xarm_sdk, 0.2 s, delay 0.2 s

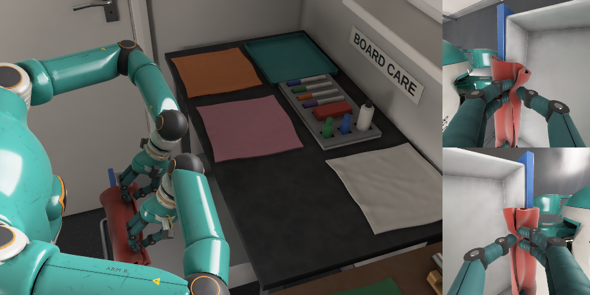R 314 -68 785, -51 0 -86, -86 -2 51, 1, tips 0 -8 143, 12 10 146, -12 10 146. L 318 82 785, -51 0 -86, 86 0 -51, 3, tips 0 8 142, 12 -11 146, -12 -12 146. Base. Camera 323 -682 1622, 21 70 -68, 95 -30 -1
right.set_servo_cartesian([314.4, -68.4, 785.0, 149.4, 0.4, -89.2])
right.set_gripper_position(8)
right.move_thumb(0.0, -7.8, 142.6)
right.move_index(11.5, 10.5, 146.2)
right.move_middle(-11.5, 10.4, 145.7)
left.set_servo_cartesian([318.0, 82.3, 784.6, -149.3, 0.1, 90.1])
left.set_gripper_position(17)
left.move_thumb(0.0, 8.2, 142.3)
left.move_index(11.5, -11.2, 146.1)
left.move_middle(-11.5, -11.7, 146.2)
base.move(0.0, 0.0, 0.0)

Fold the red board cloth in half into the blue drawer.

right.set_servo_cartesian([327.2, -68.1, 765.0, 149.5, 0.4, -89.3])
right.set_gripper_position(0)
right.move_thumb(0.0, 7.8, 134.4)
right.move_index(11.5, -6.3, 138.2)
right.move_middle(-11.5, -5.3, 138.4)
left.set_servo_cartesian([330.3, 82.4, 764.5, -149.4, 0.0, 90.1])
left.set_gripper_position(0)
left.move_thumb(0.0, -7.0, 134.7)
left.move_index(11.5, 4.3, 139.1)
left.move_middle(-11.5, 5.3, 138.2)
base.move(0.3, 0.0, 0.0)
